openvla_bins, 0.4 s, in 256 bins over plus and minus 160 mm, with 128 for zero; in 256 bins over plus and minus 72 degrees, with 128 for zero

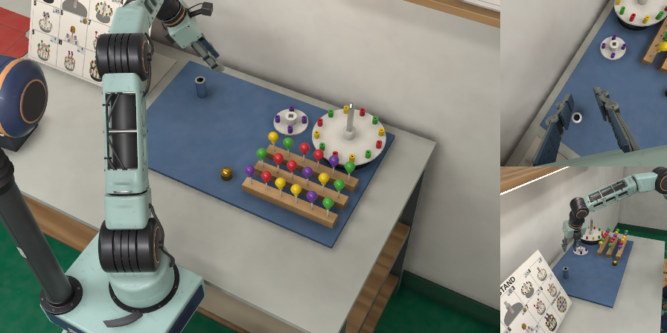R -95 -281 1817, 47 45 76, 26 75 -61, 44. Base. Camera 1421, -6 -62 -78

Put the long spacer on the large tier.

91 129 162 129 129 127 82 128 128 128
